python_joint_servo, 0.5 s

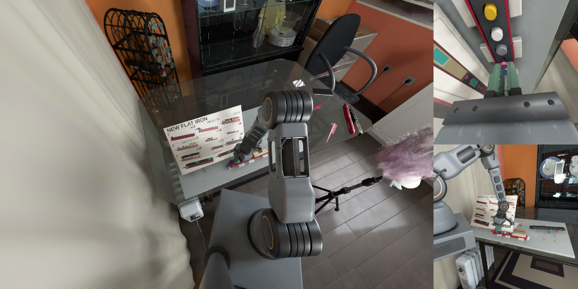R joints -15 50 115 37 25 -145, 402 141 56, -16 22 -96, -82 -57 0, 9. Torso joints 565. Base. Head 12 58. Camera 7 181 828, 52 11 -85, 21 -98 0
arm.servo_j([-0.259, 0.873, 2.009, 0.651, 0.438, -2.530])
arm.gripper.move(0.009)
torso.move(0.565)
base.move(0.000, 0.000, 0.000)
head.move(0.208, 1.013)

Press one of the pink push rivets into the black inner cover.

arm.servo_j([-0.259, 0.904, 1.995, 0.674, 0.425, -2.555])
arm.gripper.move(0.000)
